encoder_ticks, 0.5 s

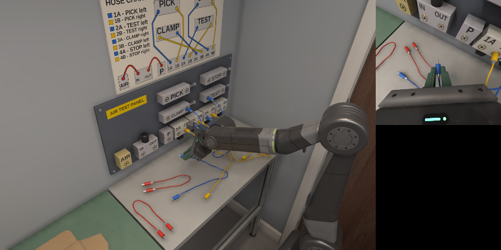R joints -16 16 91 5 34 -22, 590 100 116, 59 22 -78, 52 -84 16, 12. Torso joints 219. Base. Camera 33 640 804, 58 -58 -57, -70 -71 0
1861,2225,3086,2104,2438,1800,12,219,0,0,2048

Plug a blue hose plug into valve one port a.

1878,2290,3060,1701,2465,2332,0,219,0,0,2048
